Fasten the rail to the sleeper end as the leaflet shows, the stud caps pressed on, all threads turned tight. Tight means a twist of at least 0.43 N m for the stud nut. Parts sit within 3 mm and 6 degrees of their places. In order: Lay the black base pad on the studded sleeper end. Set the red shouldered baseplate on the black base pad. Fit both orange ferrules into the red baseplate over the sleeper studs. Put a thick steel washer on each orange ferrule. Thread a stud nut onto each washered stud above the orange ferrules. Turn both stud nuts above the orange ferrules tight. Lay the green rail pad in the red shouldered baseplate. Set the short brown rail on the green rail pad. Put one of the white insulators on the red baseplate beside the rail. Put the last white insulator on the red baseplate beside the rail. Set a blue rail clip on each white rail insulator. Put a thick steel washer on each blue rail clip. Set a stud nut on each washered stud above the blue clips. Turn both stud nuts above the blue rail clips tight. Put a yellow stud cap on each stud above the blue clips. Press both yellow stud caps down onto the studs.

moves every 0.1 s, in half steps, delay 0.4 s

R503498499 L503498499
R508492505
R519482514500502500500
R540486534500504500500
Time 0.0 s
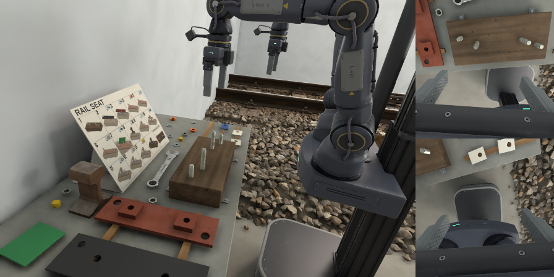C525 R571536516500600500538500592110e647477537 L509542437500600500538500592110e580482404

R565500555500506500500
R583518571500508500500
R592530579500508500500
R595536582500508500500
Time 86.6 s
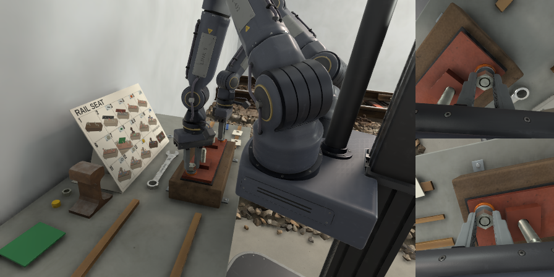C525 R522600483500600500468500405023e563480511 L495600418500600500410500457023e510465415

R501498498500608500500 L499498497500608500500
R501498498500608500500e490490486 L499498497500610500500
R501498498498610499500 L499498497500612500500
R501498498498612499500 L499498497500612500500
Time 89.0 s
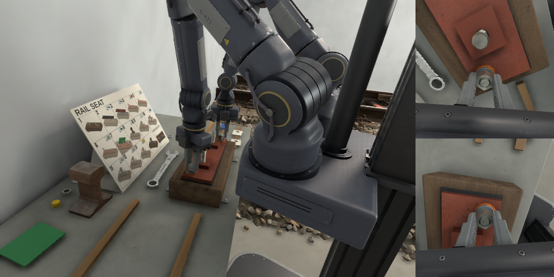C525 R522601484500600500598500482023e541466477 L495601418500600500557500418023e484469392

R501498498499610502500 L499498497499612502500
R501498498500610500500 L499498497500612500500
R501498498500612500500 L499498497500612500500
R501498498499602502500e489504476 L499498497499602502500
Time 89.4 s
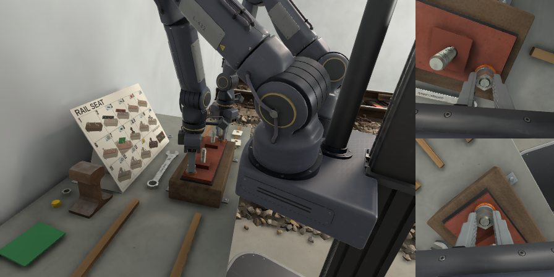C525 R522601484500600500556500417023e539466472 L495601418500600500481500402023e479472387

R501498498500566500500 L499498497499566502500
hold
hold
hold
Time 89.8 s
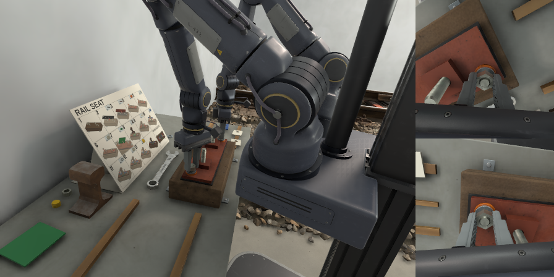C525 R522601484500600500481500402023e536467465 L495601418500600500417500444023e475475384

hold
hold
R499496497
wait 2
R501498498 L501500498500500500500
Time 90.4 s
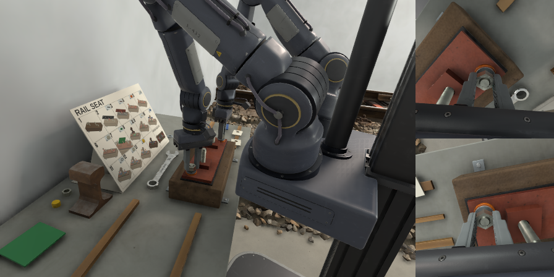C525 R522601484500600500470500405023e535467464 L495601418500600500411500454023e475475383

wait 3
R501498498500498500510 L501498498500496500510
R499496497500492500500 L499498497500490500500
R499496497500474500500 L499498497499470502500
R499496497500450500500 L501498498500446500500
R503498499500422500500 L504500500500420500500
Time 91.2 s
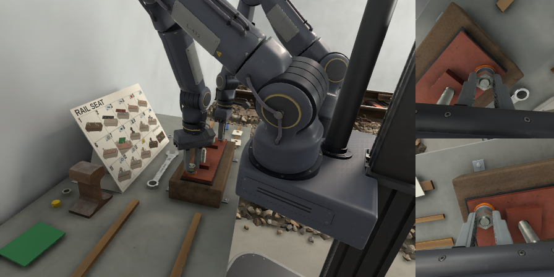C525 R522601484500600500470500404023e535467464 L495601418500600500411500455023e475475383

R503500499500400500500 L503500499500400500500
R503500499500392500500 L504498500502392501500
R503498499500390500500 L503498499500390500500
R503498499500392500500 L503498499500392500500
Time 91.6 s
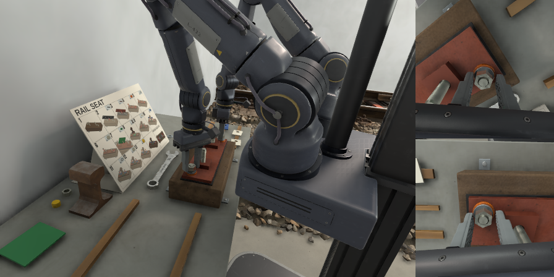C525 R522600483500600500505500400033e536466466 L495601418500600500433500426033e476474384

R502500501500392500500 L501500498500390500500e516490519
R500500500500390500500 L501500498499388502500
R501498498500390500500 L501500498500388500500
R503498499500390500500 L503498499500390500500
